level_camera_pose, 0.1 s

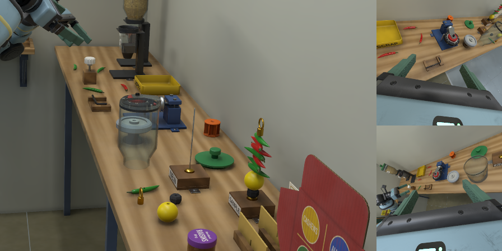R -263 295 1483, 53 53 66, 50 43 -75, 110. L -315 441 1968, 73 61 -32, -32 -10 -94, 110. Base. Camera 643, 3 33 94, 100 -8 0
R434574621553553566550543425110 L421610742573561468468490406110 B500500500

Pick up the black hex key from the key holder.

R438573619553552567546549426110
